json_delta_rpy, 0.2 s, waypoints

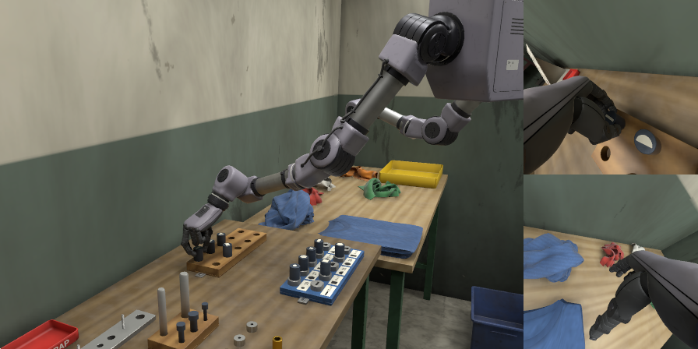R 623 -92 207, -13 -1 -99, 97 -19 -12, 96, tips 15 -12 123, 26 105 124, 5 106 125, -16 106 122, -40 102 103. L 432 636 59, 0 0 -100, -4 -100 0, 20, tips 15 -28 124, 22 -63 125, 5 -64 125, -12 -42 57, -27 -39 52. Base. Camera -702 1149 585, 82 -53 -24, -54 -84 0

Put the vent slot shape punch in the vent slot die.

{"right": {"position": {"x": 0.1, "y": 0.5, "z": 0.5}, "rotation": {"roll": 0.2, "pitch": -0.2, "yaw": 0.4}}, "left": {"position": {"x": -13.8, "y": -3.0, "z": 50.0}, "rotation": {"roll": -0.4, "pitch": -0.3, "yaw": 0.0}, "grip": 0.06, "thumb": {"thumb_x": 2.2, "thumb_y": -21.5, "thumb_z": -6.9}, "index": {"index_x": -1.0, "index_y": 11.2, "index_z": -3.4}, "middle": {"middle_x": 0.0, "middle_y": 8.9, "middle_z": -3.8}, "ring": {"ring_x": -0.1, "ring_y": -1.5, "ring_z": -1.3}, "little": {"little_x": -0.1, "little_y": -1.4, "little_z": -1.4}}, "base": {"forward": -0.3, "left": 0.0, "turn_left": 0.0}}
